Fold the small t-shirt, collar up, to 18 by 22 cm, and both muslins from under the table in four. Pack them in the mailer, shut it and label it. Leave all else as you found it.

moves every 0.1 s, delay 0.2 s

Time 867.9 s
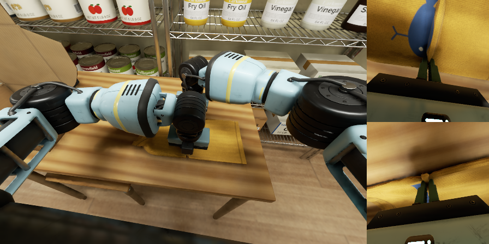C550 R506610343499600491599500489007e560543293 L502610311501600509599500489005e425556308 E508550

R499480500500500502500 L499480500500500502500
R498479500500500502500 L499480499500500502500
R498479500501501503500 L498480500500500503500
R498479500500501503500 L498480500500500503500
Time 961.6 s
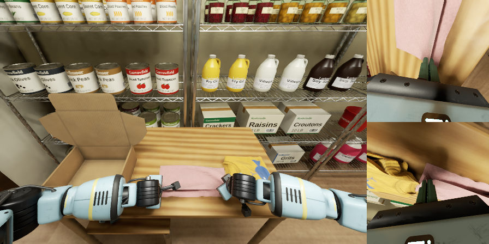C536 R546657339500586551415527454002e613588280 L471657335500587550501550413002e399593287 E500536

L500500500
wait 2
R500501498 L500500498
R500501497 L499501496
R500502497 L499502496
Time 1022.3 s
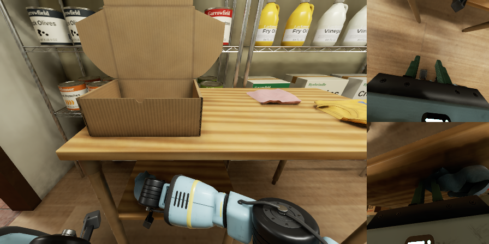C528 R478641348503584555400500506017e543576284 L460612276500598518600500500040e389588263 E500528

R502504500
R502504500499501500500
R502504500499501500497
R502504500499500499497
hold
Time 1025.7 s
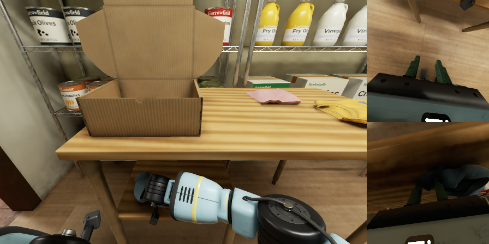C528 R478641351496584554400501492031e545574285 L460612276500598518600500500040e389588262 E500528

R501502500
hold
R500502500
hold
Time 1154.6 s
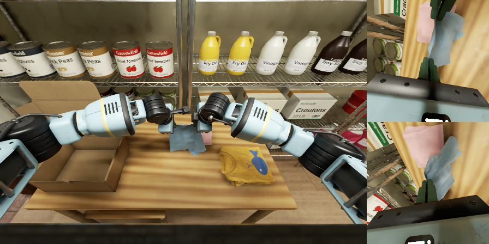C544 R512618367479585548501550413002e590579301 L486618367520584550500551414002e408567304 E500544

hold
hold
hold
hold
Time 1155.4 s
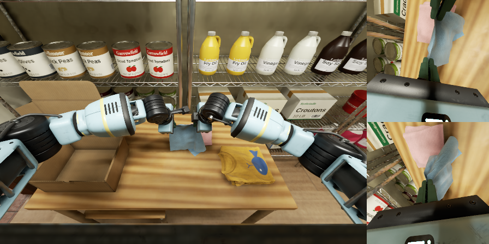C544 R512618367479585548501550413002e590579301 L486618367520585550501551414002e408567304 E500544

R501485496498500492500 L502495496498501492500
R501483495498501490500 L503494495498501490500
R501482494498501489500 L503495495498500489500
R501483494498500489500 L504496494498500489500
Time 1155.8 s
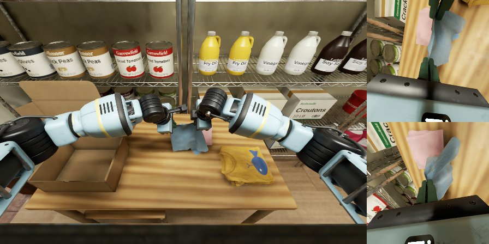C544 R513612366488588547505548412002e587574304 L487616365529583548505548413002e404568302 E500544

R502485494498500489500 L505497494498501489500
R502486494498501489500 L506498494497501489500
R501487494498501489500 L506499494498501489500
R501487495498501489500 L507500494498501489500
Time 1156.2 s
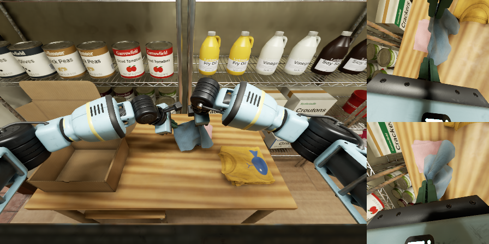C544 R513605363503590544512544411002e581568307 L489614363543579545512544411002e400571300 E500544

R500488494498501488500 L508501494498501488500
R500489494498501488500 L508502494498500489500
R499490494498501489500 L510503494498500489500
R499490494498501490500 L511503494499501489500
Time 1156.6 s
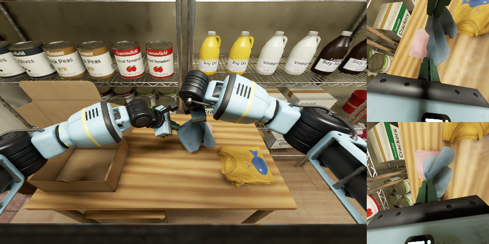C544 R514600360519589542518539410002e574563310 L493615360556572542519539410002e397576296 E500544

R500493495498500491500 L509504495499501491500
R500495496499500493500 L506503496499501493500
L503501498
hold
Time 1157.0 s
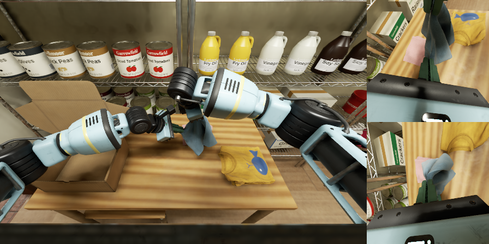C544 R513597358530587540523534409002e569559311 L496616358565564540522535409002e396580294 E500544

hold
hold
hold
hold
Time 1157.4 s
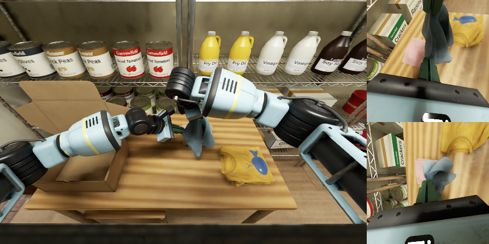C544 R513597358531586540523534409002e568559311 L497616358566564540522534409002e396580294 E500544

hold
hold
hold
hold
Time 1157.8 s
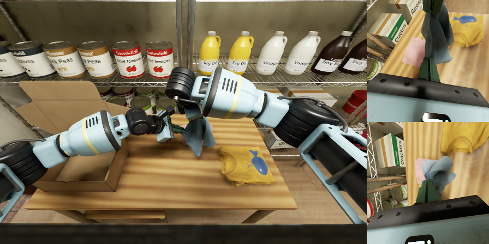C544 R513597358531586540523534409002e569559311 L497616358566564540522534409002e396580294 E500544

hold
hold
hold
hold
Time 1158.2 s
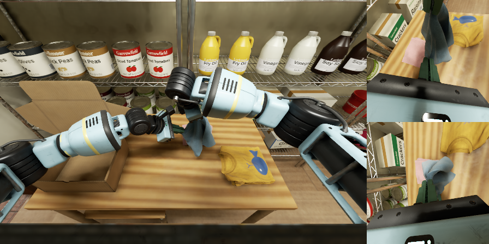C544 R513597358531586540523534409002e569559311 L497616358566564540522534409002e396580294 E500544

hold
hold
hold
hold
hold
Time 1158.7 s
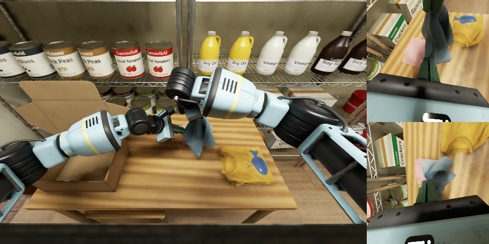C544 R513597358531586540523534409002e569559311 L497616358566564540522534409002e396580294 E500544

hold
R500503499499498502500 L500500498499498502500
R501506499498497504500 L499500496497496505500
R503509498496495507500 L498499493496494507500
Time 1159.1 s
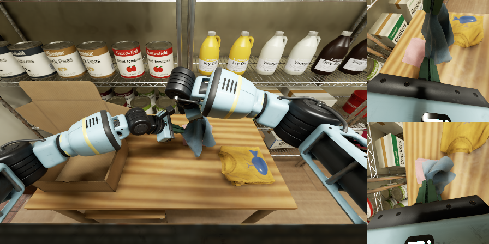C544 R513597358530587540523534409002e569559311 L497616358565565541523534409002e396580294 E500544

R503510498495493509500 L497498491495493509500
R504511498494492510500 L497498490495493510500e507488509
R504511497494492511500 L497498491495493511500
R504511497495493511500 L497498490494492511500
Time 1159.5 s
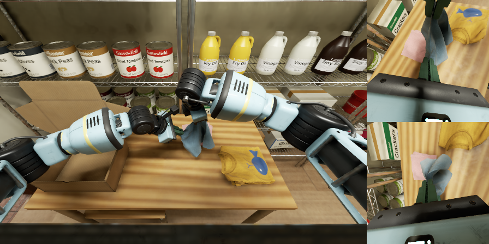C544 R515601357516592535528530409002e577563310 L495616354552574541528531409002e398577297 E500544

R504510498495493510500 L498498490494492510500
R504508498494492510500 L498498490495493510500
R505507497494492510500 L498499489495492510500
R506507497494491507500 L500499489494490507500
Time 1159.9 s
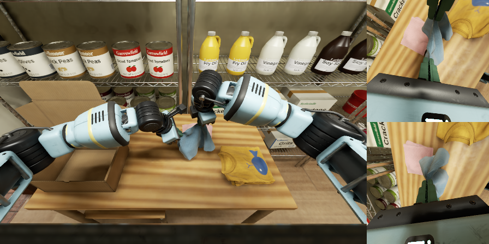C544 R516606356497596528533527410002e585568307 L494615350536585540533528410002e403573301 E500544

R507507497494489503500 L503499489493489503500
R508506497494488502500 L506498489494488502500
R510505498494488501500 L509498488494488502500
R511505497494488501500 L513498487494488501500
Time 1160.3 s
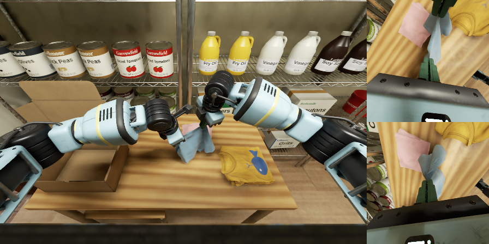C544 R519609355487598518545522414002e590570304 L495614345523590536546523414002e409572303 E500544

R510506497494488501500 L515499487494488501500
R510506497494488501500 L516499487494488501500
R510505497494487501500 L518499487494488501500
R510504497494487502500 L519499487494488502500
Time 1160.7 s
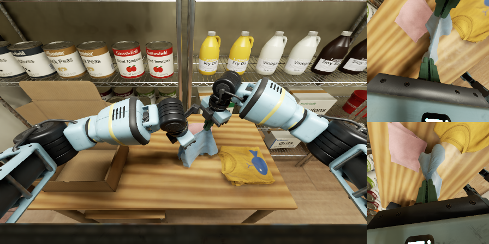C544 R524611354483598506560515421002e592570303 L502614340516594532560516422002e419573306 E500544

R509504498494488502500 L519499487494488502500
R508503498494488501500 L518499488494487501500
R506502497495488501500 L517500489494487501500
R505502497496488500500 L516500490495488500500
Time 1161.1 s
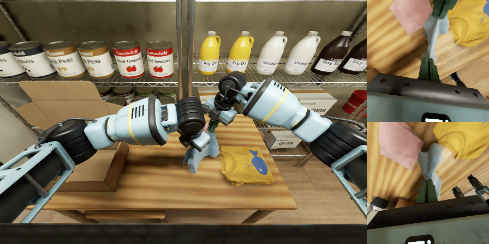C544 R528613353481598494573510433002e593570303 L509613334508596525573511433002e430573308 E500544

R504503498497487498500 L516500491497488498500e517500500
R504503498498487497500 L516500491498487497500
R504502497499487497500 L517500491499487496500
R505501497499487496500 L519501491499487496500
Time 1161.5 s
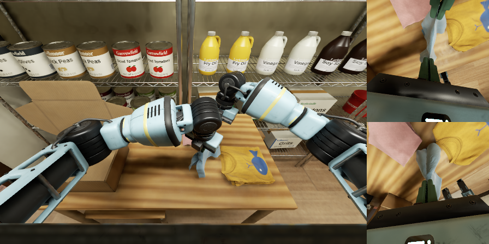C544 R530614352484598486585506448002e591569304 L517613330506598521585506447002e439574308 E500544

R504501497499487496500 L519501492499487497500
R504501497499487496500 L518502492499487497500
R503502497499488497500 L516502493499488496500
R502501498499492498500 L510501496500492497500
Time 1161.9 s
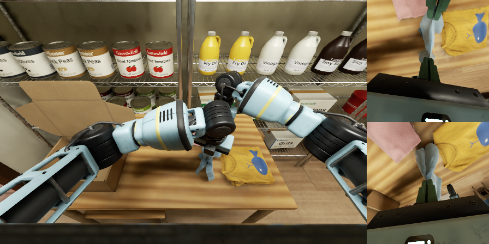C544 R531614350493598482594500465002e589568305 L524614327506598521594501465002e446576306 E500544

L504500498500497499500
hold
hold
hold
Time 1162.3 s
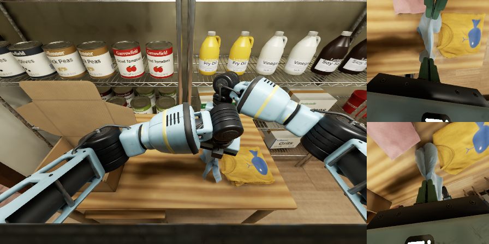C544 R532615350496598481596498472002e588567306 L527614325507598521596499472002e449577305 E500544

R501500498500494499500 L506501498499495499500
R502501497499489497500 L511502495499489497500
R503502496499487496500e496491503 L513503494499487497500
R502502497499487497500e498487504 L511503495499487497500
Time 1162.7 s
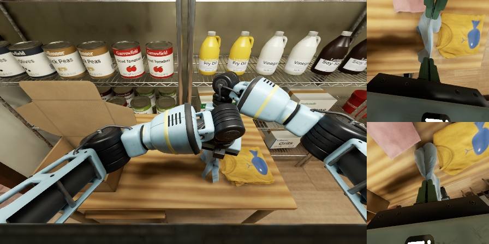C544 R532615349500598480598496480002e587567306 L530615324507598520598497479002e451578305 E500544

R502503498499487497500 L507503496499487496500
R501506497499488497500 L503506496499488497500
R496510499499493498500 L497511498500493498500
R490517500 L491517499500497499500
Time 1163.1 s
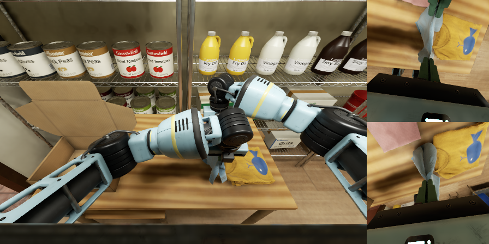C544 R533616348508597479600491498002e586564307 L533616322508598520600492498002e454581303 E500544

R486521500500500500500 L485521500
R483520500501500501500 L483520501500500501500e483507499
R480517500501500502500 L481517500500501502500
R479515500500500502500 L479514500500500502500
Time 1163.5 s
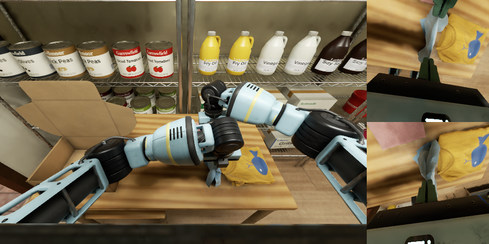C544 R528624348509597479600491500002e581567308 L528624322508598521600492501002e449585302 E500544

R479515500500500502500 L478515500499500502500
R479514500500500502500 L479515500499500502500
R480515500500500502500 L480515500500500502500
R481516500500500502500 L481516500500500502500
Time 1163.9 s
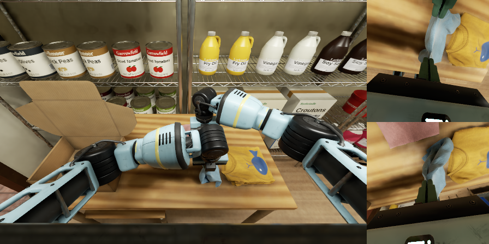C544 R519631348506598479600494500002e573570308 L519631322505598520600495500002e441588301 E500544

R480517500500500502500 L481517500500500502500
R481516500500500502500 L481517500500500502500
R481517500501500502500 L481517500500500502500
R482517500501500502500 L482517500500500502500
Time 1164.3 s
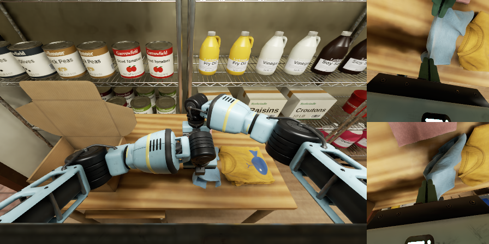C544 R510638348503598479600497500002e565574308 L510638322502598520600498501002e434592299 E500544

R482518500 L482517500500500502500
R482518500500500502500 L482517500
R482518500 L482518500500500502500e485503496
R482518500500500502500 L482519500e486503496
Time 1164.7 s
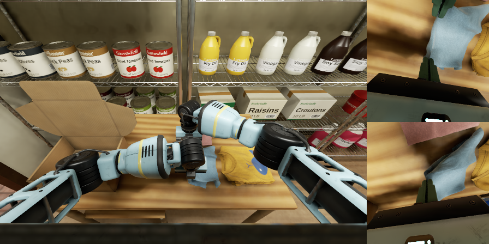C544 R503645348500598479600500501002e557577307 L502645322500598520600500501002e427594297 E500544

R482518500 L483519501500500502500e487504495
R484519500500500502500 L484519499e488505494
R487515500 L487515500500500501500
R491511500501500501500 L491511500500500501500
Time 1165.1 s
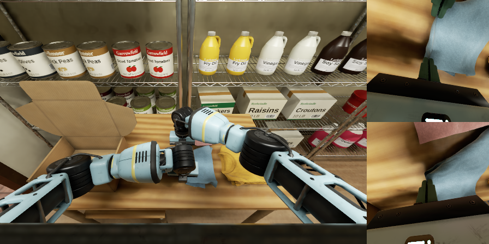C544 R495653348498598479600502501002e547580304 L495653322497598520600503500002e422596295 E500544

R495506500 L495506500
hold
hold
hold
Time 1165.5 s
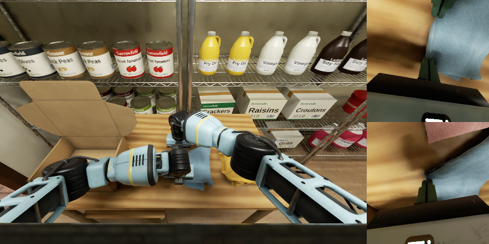C544 R493656348497598479600503501002e543581303 L492656322496598520600504500002e420597294 E500544

R499500500500500500514 L499500500500500500514
R497500500500500500528 L497500500500500500528
R495498500 L495498500
R494494500500500500534 L495494500500500500516
R496486500 L496486500
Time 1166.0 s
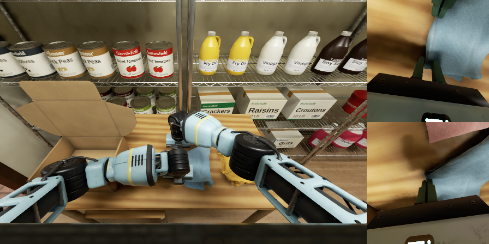C544 R492656348497598479600503501002e542580303 L491656322496598520600504500030e419597294 E500544

R498477500 L497478501
R503470500 L502470500
R506469500 L506469500
R506480500 L506480500
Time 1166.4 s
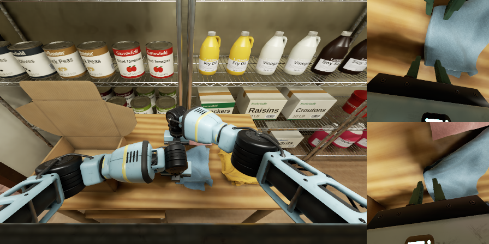C544 R491647348497598480600503501036e546577305 L490647322496598520600504500036e417594296 E500544

hold
L500500500
hold
hold
